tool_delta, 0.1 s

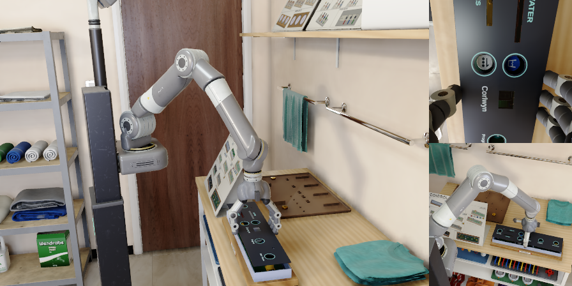R 112 652 1319, 1 100 0, 99 -1 14, 109, tips 0 -66 176, 30 66 178, 0 66 178, -30 66 178. Base. Camera 738, -1 26 97, 100 4 0

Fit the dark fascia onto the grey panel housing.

R500500503500500500485t500513500i500493501m500493500r500494500 B500500500
